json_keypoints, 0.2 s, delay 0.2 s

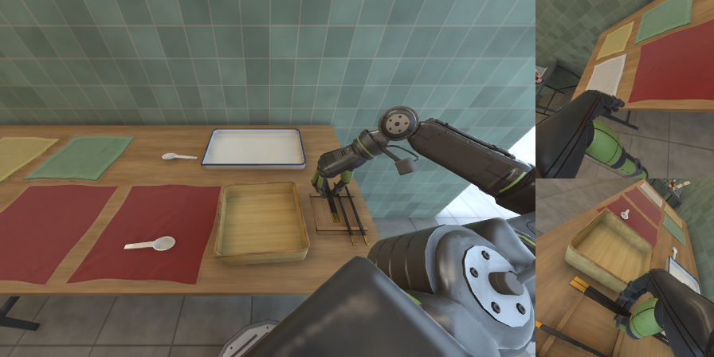R 271 -380 93, -1 -1 -100, 58 81 -1, 10, tips 15 32 124, 24 58 126, 7 58 125, -10 43 56, -22 42 51. L 506 496 160, 0 2 -100, -100 -1 0, 96, tips 15 12 123, 21 -106 124, 4 -106 125, -13 -107 122, -28 -104 102. Base. Head -36 46. Camera 86 -47 497, 57 -41 -72, -58 -81 0
{"right": {"points": [271.8, -378.2, 212.7, 262.1, -392.0, 92.9, 279.9, -367.3, 92.5], "thumb": [15.0, 32.2, 124.4], "index": [23.8, 57.5, 125.6], "middle": [6.7, 57.7, 125.4], "ring": [-10.0, 43.3, 55.8], "little": [-22.0, 42.2, 51.1]}, "left": {"points": [506.4, 494.4, 280.2, 448.0, 495.7, 160.4, 564.0, 496.7, 160.0], "thumb": [15.0, 12.0, 123.1], "index": [21.1, -105.6, 124.2], "middle": [3.9, -106.2, 125.3], "ring": [-12.6, -106.9, 121.5], "little": [-28.2, -104.4, 102.2]}, "base": [0.0, 0.0, 0.000], "head": [-0.620, 0.799]}

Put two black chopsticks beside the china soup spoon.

{"right": {"points": [312.7, -363.1, 239.6, 305.4, -372.2, 119.8, 318.2, -356.9, 119.5], "thumb": [16.1, 45.9, 119.4], "index": [22.4, 50.5, 123.2], "middle": [5.9, 50.3, 122.2], "ring": [-10.2, 43.5, 55.7], "little": [-21.4, 41.3, 51.7]}, "left": {"points": [506.5, 494.5, 280.2, 448.0, 495.7, 160.4, 564.0, 496.7, 160.0]}, "base": [0.0, 0.2, 0.000], "head": [-0.619, 0.799]}
